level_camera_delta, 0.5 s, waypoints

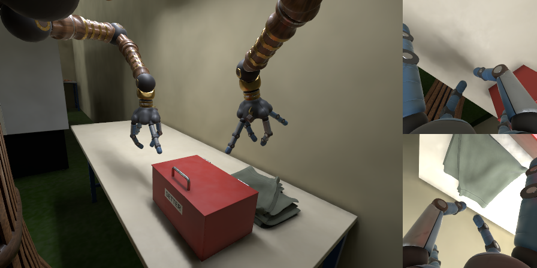R 249 240 781, 31 94 15, -42 0 91, 30, tips 0 -25 179, 145 0 158, 0 25 179, -145 0 158. L -239 332 901, 0 100 0, 81 0 58, 30, tips 0 25 179, 146 0 158, 0 -24 179, -145 0 159. Base. Camera 496, 2 28 96, 100 -6 0

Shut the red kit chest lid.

R498585498500500500499t500500500i501500500m500500500r500500500 L500500500500500500499t500500500i500500499m500500500r498500498 B500500500
